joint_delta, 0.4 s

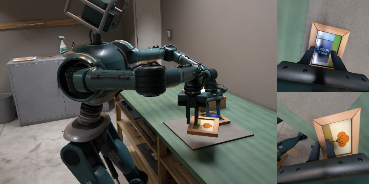R joints 97 25 -100 98 95 -82 -12, 445 -61 127, 0 0 -100, 100 -8 0, 19. L joints 88 46 -105 85 94 -61 -18, 539 234 39, 12 -18 -98, -83 -56 0, 54. Torso joints 410. Base. Camera 488 -1003 560, -26 92 -30, 97 26 -5

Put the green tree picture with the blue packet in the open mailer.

R501500500501500500500481 L538491502544492430558482 B500500500
